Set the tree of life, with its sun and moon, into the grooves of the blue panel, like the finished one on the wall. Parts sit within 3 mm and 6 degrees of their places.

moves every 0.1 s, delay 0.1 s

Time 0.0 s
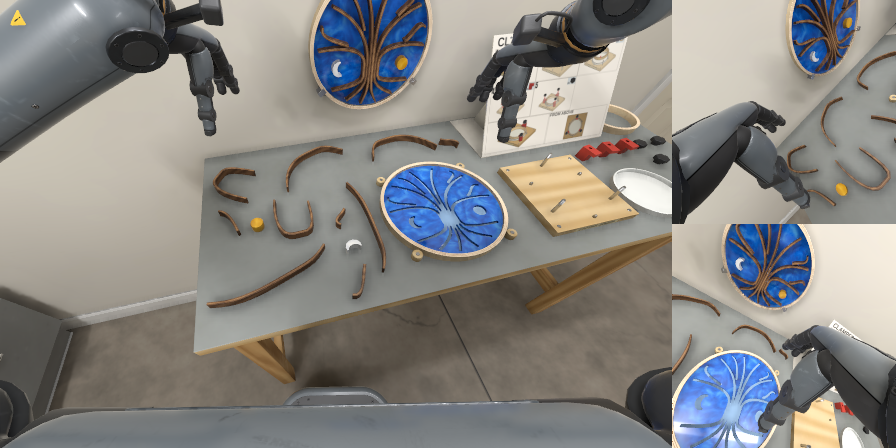C553 R569563361500600499499501600096t517487622i529606624m506607625r482607621e626536271 L458558359500600499501499400096t517513622i529394623m506393625r482393621e389549289

hold
R499500500
R496501499499500503500
R491502497498501507500
R484503495497502510500
R478504493496502514500
R473503492495503519500
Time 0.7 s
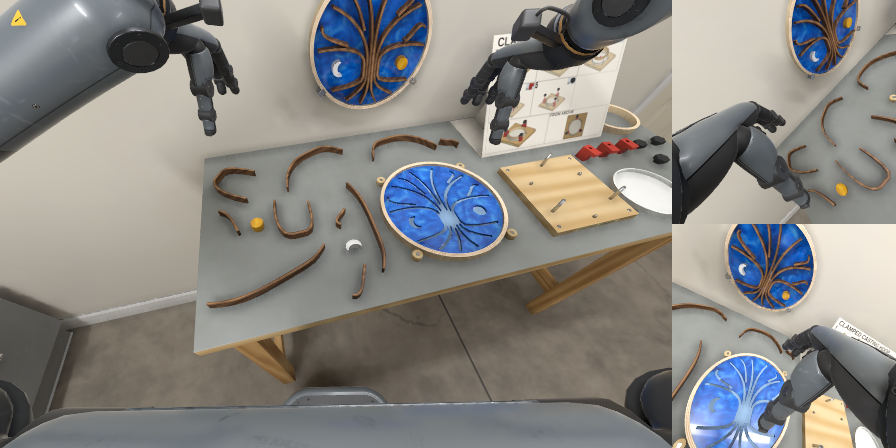C553 R564564359488599496501504600096t517487622i529606624m506607625r482607621e626538271 L458558359500600499501499400096t517513622i529394623m506393625r482393621e389549289

R468501490492505523500
R465499487490506527500
R463495486487507531500
R463489485484509535500
R465482486480511537500
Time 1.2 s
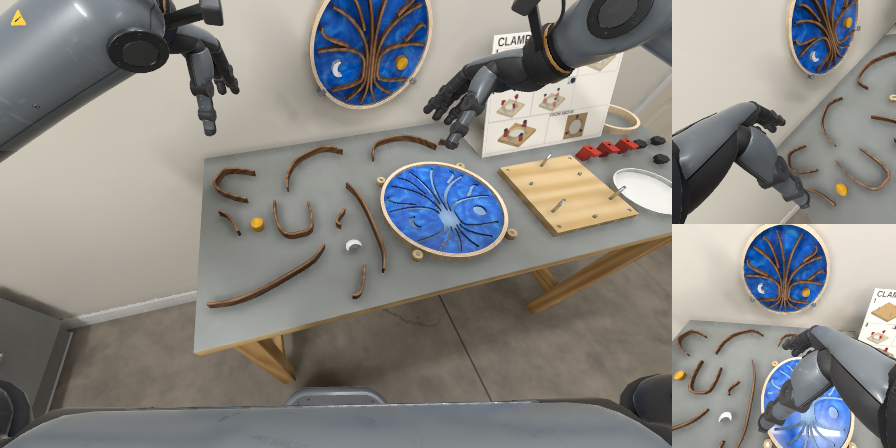C553 R545563353446583484505522598096t517487622i529606623m506607625r482607621e627543271 L458558359500600499501499400096t517513622i529394623m506393625r482393621e389549289

R470477488476513540500
R477471491471514542500
R486466496467515544500
R496463503463516546500e500526491
R509463510458515547500e500524489
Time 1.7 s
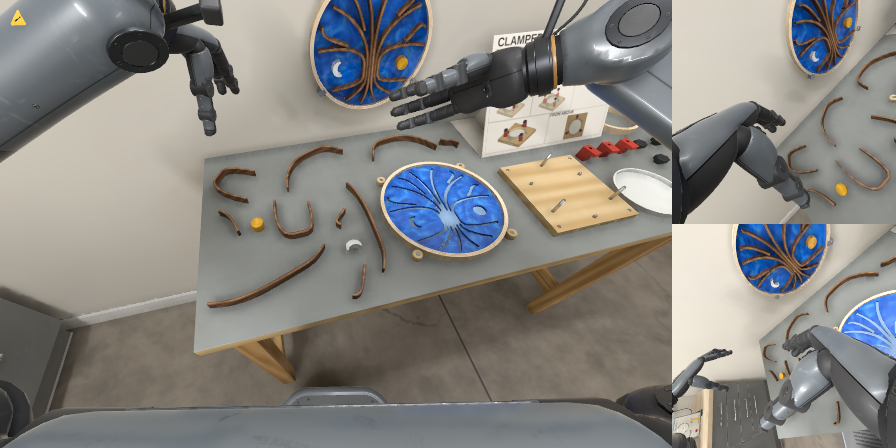C553 R529546348402511482493566574096t517487622i529606623m506607625r482607621e627555269 L458558359500600499501499400096t517513622i529394623m506393625r482393621e389549289

R523466516454514549500e500526485
R536473523451514550500e499528482
R549481529447513553500e499526479
R557489531446512554500
R557497528447510554500
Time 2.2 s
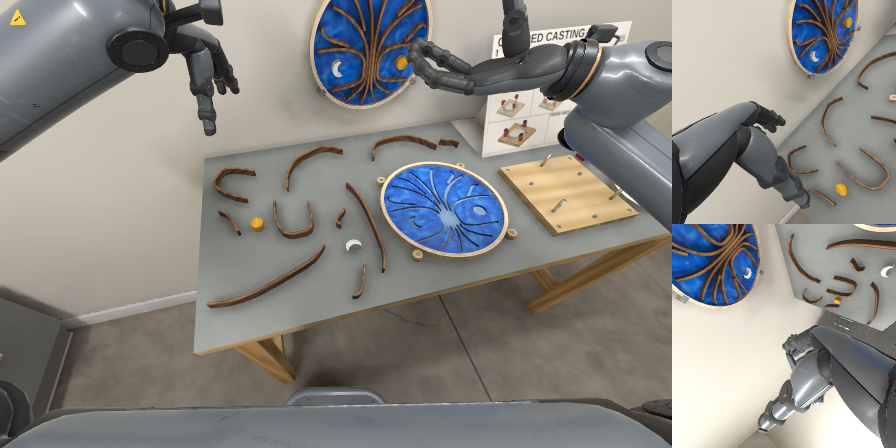C553 R549526362444432548425566507096t517487622i529606623m506607625r482607621e627570258 L458557359500600499501499400096t517513622i529394623m506393625r482393621e389549289

R552500523451507552500
R542500517456505549500
R532497510460505547500
R523494504464505544500
R518492498468505541500
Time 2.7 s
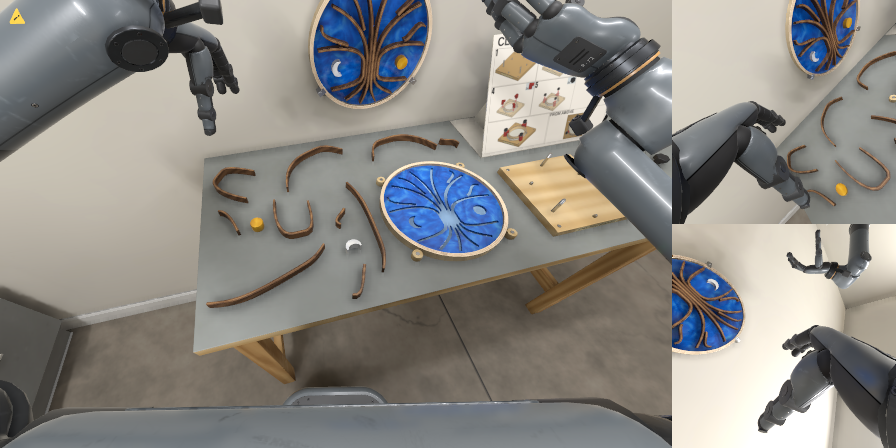C553 R574526374500470596402482495096t517487622i529606623m506607625r482607621e626575252 L458557359500600499501499400096t517513622i529394623m506393625r482393621e389549289

R515496494470506539500e499502497
R515504492471507535500e500499496
R517514491472509531500e501500493
R517527489472510526500e501500490
R517539486471510521500e501499486
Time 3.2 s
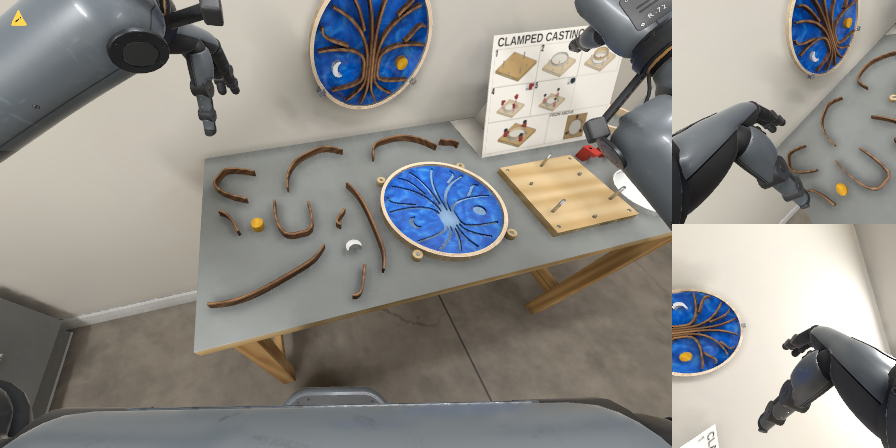C553 R584530371511534593438429533096t517487622i529606623m506607625r482607621e626576249 L458558359500600499501499400096t517513622i529394623m506393625r482393621e389549289

R516548482469510517500e502498482
R514554477468509513500e502496482
R511555472468507509500e502495482
R508553468470505507500
R506547466472503505500
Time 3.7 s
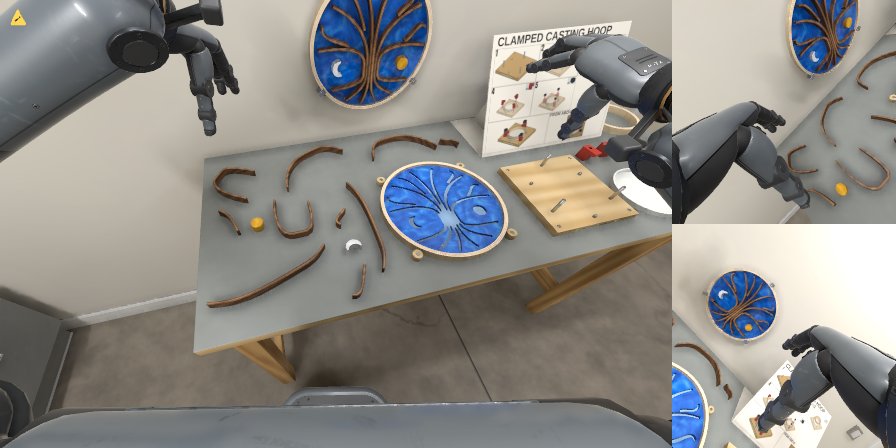C553 R592559358507582557469448579096t517487622i529606623m506607625r482607621e627575240 L458558359500600499501499400096t517513622i529394623m506393625r482393621e389549289

R503541466474502504500
R501533468477501502500
R500526471481500502500
R500521475485499502500
R499516480488499501500e501494493
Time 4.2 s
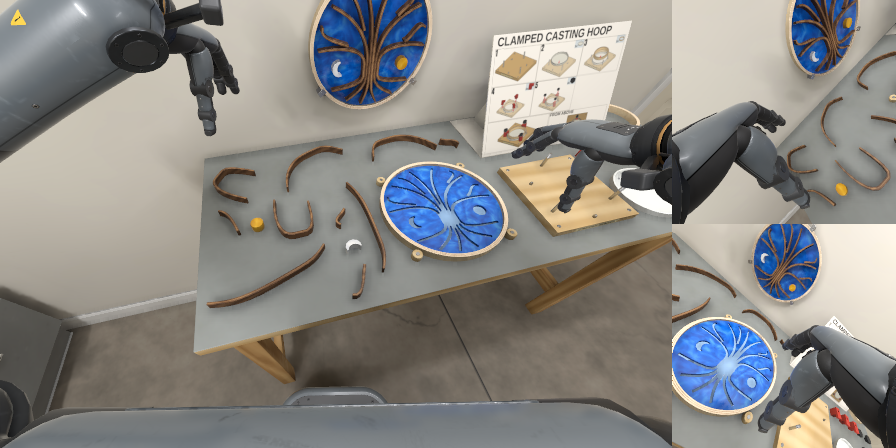C553 R593581339501599514474487596096t517487622i529606623m506607625r482607621e627573231 L458558359500600499501499400096t517513622i529394623m506393625r482393621e389549289

R499510485491500500500
R500505491495500500500
R500502497
R500500500499500500500
hold
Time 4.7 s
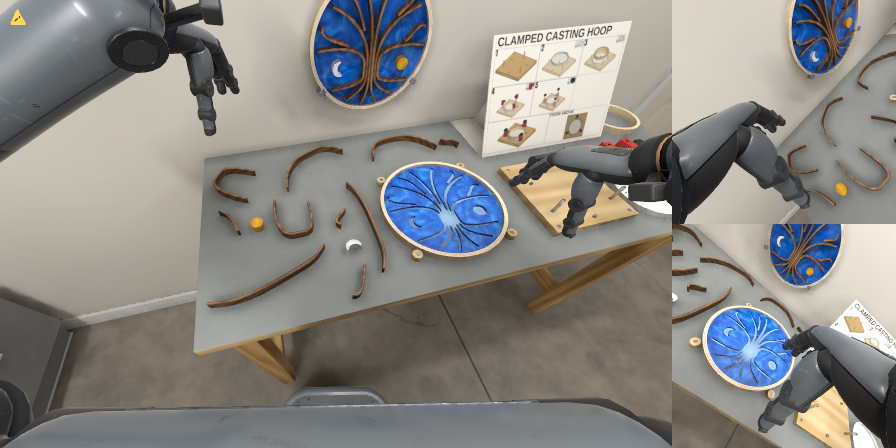C553 R592586331500600500473500596096t517487622i529606623m506607625r482607621e627571229 L458557359500600499501499400096t517513622i529394623m506393625r482393621e389549289

hold
hold
R500497500e500496499 L500496500e500496500
R500490500e500489499 L500489500e500489500
R500482500e500482500 L500482499e500482500
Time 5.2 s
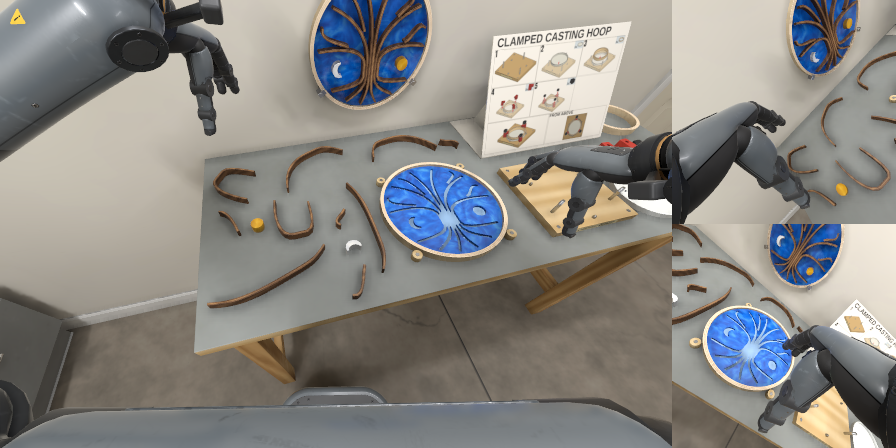C553 R592586331500600500474500596096t517487622i529606623m506607625r482607621e627572229 L458557359500600499501499400096t517513622i529394623m506393625r482393621e389550289

R500476499e500479501 L500476499e500478500
R500473499e501478502 L500474500e501477501
R500478500e501480501 L500478500e501480501
R500481501e500482500 L500481500e500482500
R500480501e500480500 L500480500e500481500
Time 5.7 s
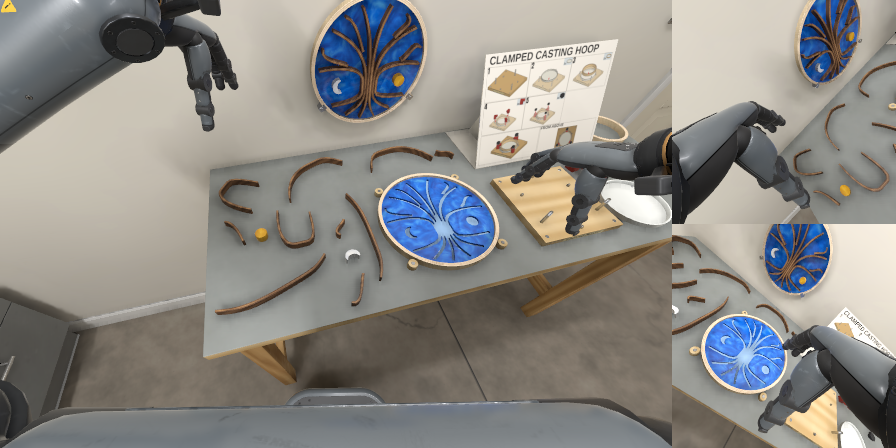C553 R592584331500600500474500596096t517487622i529606623m506607625r482607621e627571230 L458556359500600499501499400096t517513622i529394623m506393625r482393621e389549289

R500480500e500480499 L500481500e500480499
R500485499e499481497 L500486500e499482498
Re499489497 Le498489498
L500499500
hold
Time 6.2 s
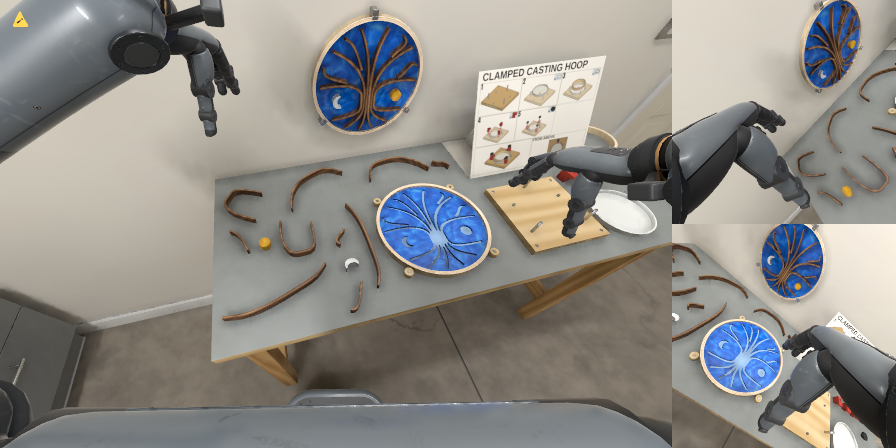C553 R593586331500600500474500596096t517487622i529606623m506607625r482607621e627571229 L458558359500600499501499400096t517513622i529394623m506393625r482393621e389549289

R500499501
hold
hold
L499499499 B500500496
B500500488
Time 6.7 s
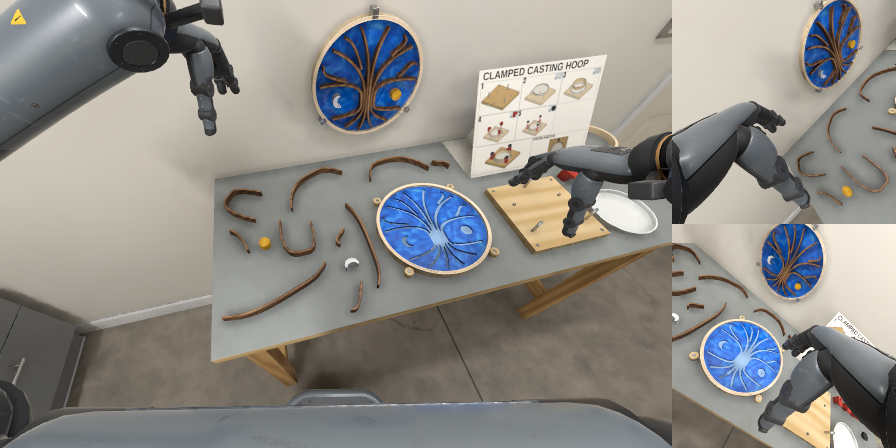C553 R592586331500600500474500596096t517487622i529606623m506607625r482607621e627571229 L458557359500600499501499400096t517513622i529394623m506393625r482393621e389549289

B500500477
R501500499 L502500500 B500500467
R502500499 B500500458
L502499500 B500500451
B500500444
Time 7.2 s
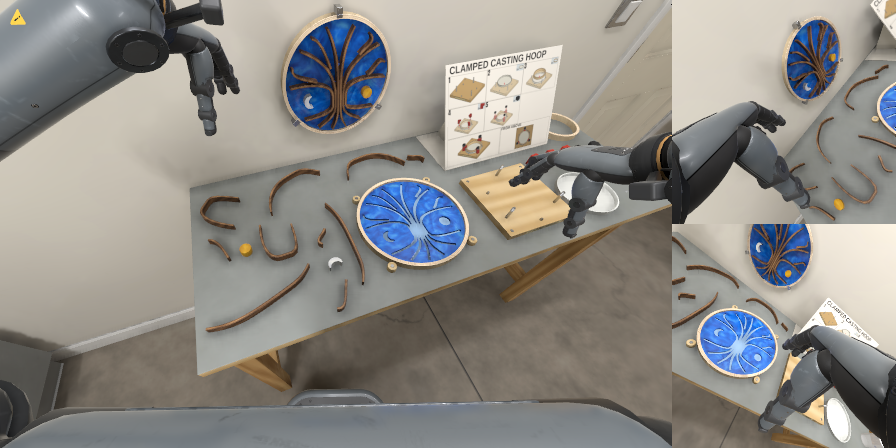C553 R593586331500600500474500596096t517487622i529606623m506607625r482607621e627571231 L458557359500600499501499400096t517513622i529394623m506393625r482393621e388549286

R501500499 B500500438
L501500500 B500500432
B500500428
B500500424
B500500421
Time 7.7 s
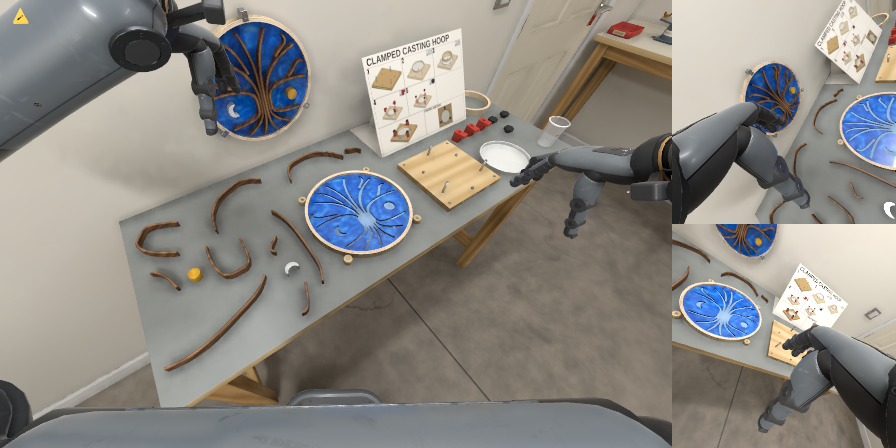C553 R593586331500600500474500596096t517487622i529606623m506607625r482607621e627571232 L458557359500600499501499400096t517513622i529394623m506393625r482393621e387549285

B500500420
B500500419
B500500420
B500500423
B500500426
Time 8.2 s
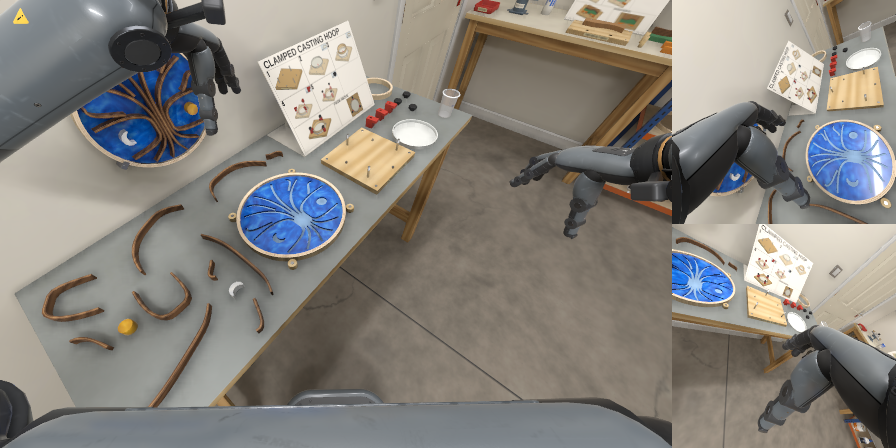C553 R593586331500600500474500596096t517487622i529606623m506607625r482607621e627571229 L458557359500600499501499400096t517513622i529394623m506393625r482393621e389549289

B500500431
B500500435
B500500442
B500500449
B500500457
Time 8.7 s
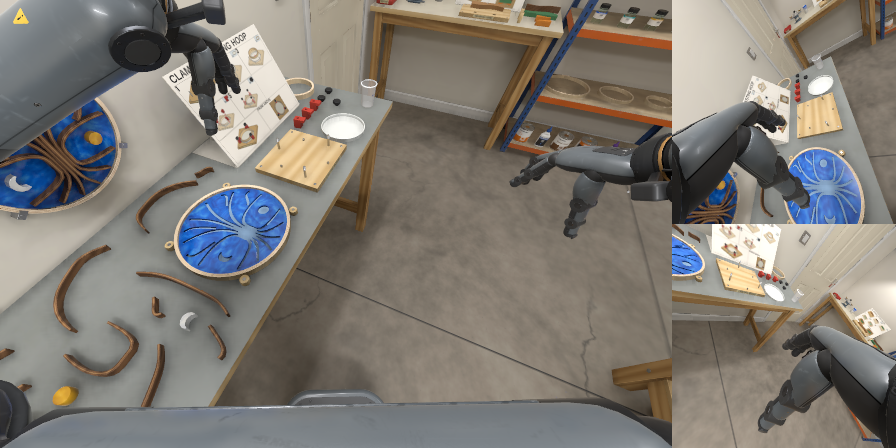C553 R593586331500600500474500596096t517487622i529606623m506607625r482607621e626571231 L458557359500600499501499400096t517513622i529394623m506393625r482393621e388549287

L498500499 B500500465
R498499500 B500500474
R498499501 B500500484
L498500500 B500500493
R499500501 B506500499
